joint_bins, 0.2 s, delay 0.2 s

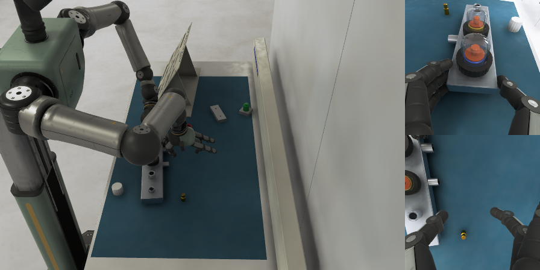R joints 88 25 -102 108 -62 -10 165, 485 3 1044, 12 26 -96, 99 9 15, 68, tips 0 -49 145, 23 101 130, 0 37 147, -23 103 129. L joints 53 72 -113 111 -4 24 121, 329 171 935, 11 -86 -50, -99 -12 -1, 76, tips 0 48 145, 23 -39 147, 0 -46 146, -23 -46 147. Torso joints 905. Base. Camera 583 -1103 2095, -3 75 -66, 100 2 -1

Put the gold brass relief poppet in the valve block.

121 143 133 119 142 133 119 87 128 132 128 128 128 128 128 128 128 128 128 128 128 128 128 128 128 128 128 123 128 128 128 128 128 128 128 128 128 128 128 128 128 128 128 128
